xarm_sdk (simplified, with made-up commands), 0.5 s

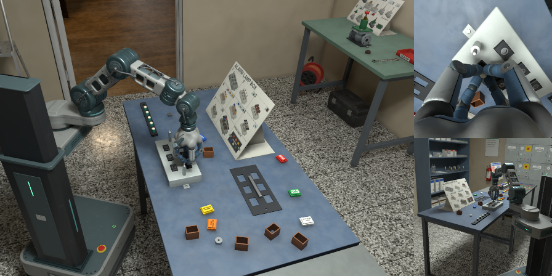R -22 -621 76, 0 0 -100, 85 52 0, 9, tips 0 -13 156, 14 0 156, 0 15 156, -14 0 156. Base. Camera -1126 -929 1045, 78 17 -60, 23 -97 3
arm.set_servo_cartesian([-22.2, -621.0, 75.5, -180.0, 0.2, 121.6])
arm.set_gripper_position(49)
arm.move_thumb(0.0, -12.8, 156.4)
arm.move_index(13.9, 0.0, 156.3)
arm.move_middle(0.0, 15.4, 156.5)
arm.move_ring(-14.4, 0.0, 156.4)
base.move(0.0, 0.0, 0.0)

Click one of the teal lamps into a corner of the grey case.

arm.set_servo_cartesian([-21.2, -621.2, 81.6, -180.2, -0.1, 121.6])
arm.set_gripper_position(0)
arm.move_thumb(1.0, -2.8, 151.5)
arm.move_index(0.9, 0.0, 149.3)
arm.move_middle(2.0, -3.6, 146.5)
arm.move_ring(1.5, 0.0, 147.5)
